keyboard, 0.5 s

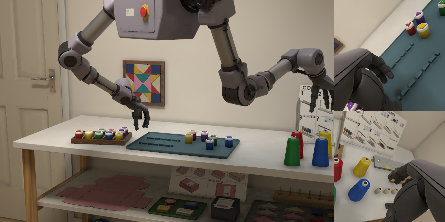R 587 347 1754, 0 100 0, 79 0 61, 96, tips 15 -12 123, 26 105 124, 5 106 125, -16 106 122, -40 102 103. L -122 514 2153, 0 100 0, -60 0 -80, 44, tips 15 -17 125, 23 -76 125, 5 -76 125, -11 -40 66, -27 -38 59. Base. Camera 610, 0 20 98, 100 0 0

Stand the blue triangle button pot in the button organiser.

L> d79 s17 e20
